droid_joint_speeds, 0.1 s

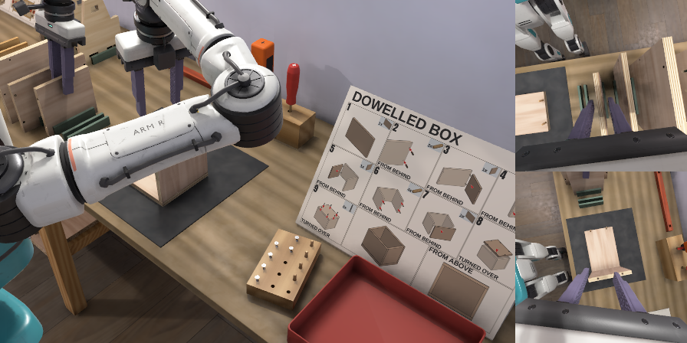R joints 103 40 -85 105 102 -88 4, 452 -116 229, 9 18 -98, 89 -46 0, 58. L joints 89 36 -89 71 94 -100 -153, 520 258 110, -20 3 -98, 14 99 0, 34. Torso joints 408. Base. Camera -192 -743 812, 65 40 -65, 54 -84 1

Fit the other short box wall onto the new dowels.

[0.00, 0.01, 0.00, 0.02, 0.00, 0.01, 0.01, 0.23, -0.03, -0.02, 0.00, -0.02, -0.02, 0.03, 0.00, 0.74, 0.000, 0.000, 0.000, 0.00]
